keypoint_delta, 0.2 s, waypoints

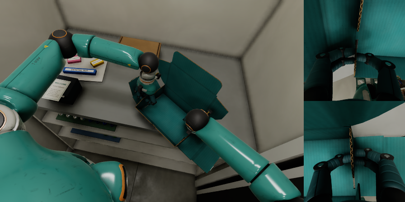R 242 650 288, 29 92 28, 69 1 -73, 0, tips 0 -10 128, 12 6 129, -12 5 131. L 13 615 410, -2 100 0, 70 1 -71, 0, tips 0 10 129, 12 -5 130, -12 -5 129. Base. Camera 667, 6 83 55, 100 -7 0

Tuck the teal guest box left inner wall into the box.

R493513493515490514515490514t500516489i500487494m500484489 L511514506499499500499499501t500484489i500513491m500512493 B500500500
